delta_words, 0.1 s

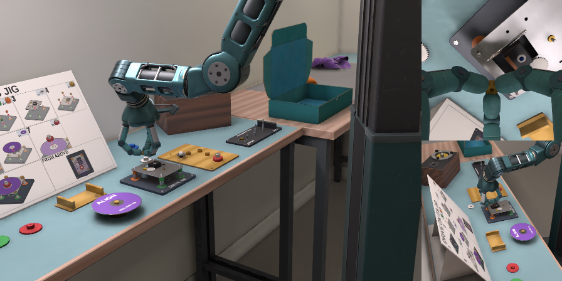R -196 484 1305, 0 100 1, -28 1 -96, 10, tips 0 -13 135, 11 7 135, -12 7 135. Base. Camera 543, -1 32 95, 100 3 0

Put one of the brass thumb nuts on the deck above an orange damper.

R left 17 down 1 near 32 tipnear 1 ccw 1 close 10t500503498i495497496m505497497 B500500500
